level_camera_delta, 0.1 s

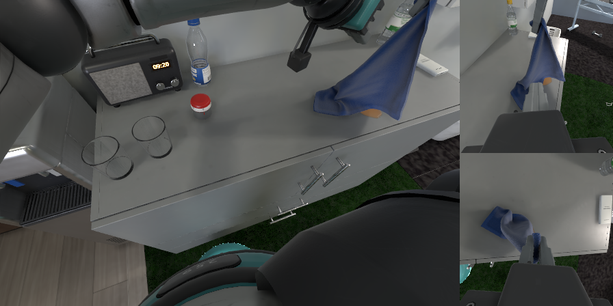R 419 169 485, 15 95 27, 94 -22 25, 7. L 247 173 367, 72 52 45, 60 -14 -79, 0. Camera 1299, 0 84 53, 100 0 0

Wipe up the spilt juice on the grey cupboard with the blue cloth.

R500500500500500500499 L500500500500500500500
